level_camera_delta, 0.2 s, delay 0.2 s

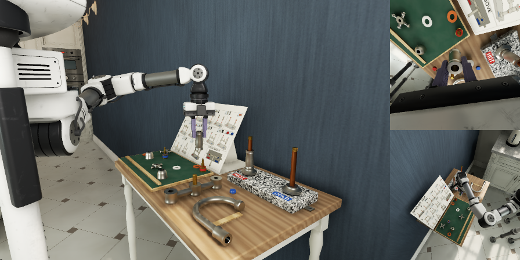R 13 196 859, -1 100 -1, 98 1 20, 29. Base. Camera 372, 0 20 98, 100 1 0

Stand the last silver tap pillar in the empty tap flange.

R587469445500500500471 B500500500
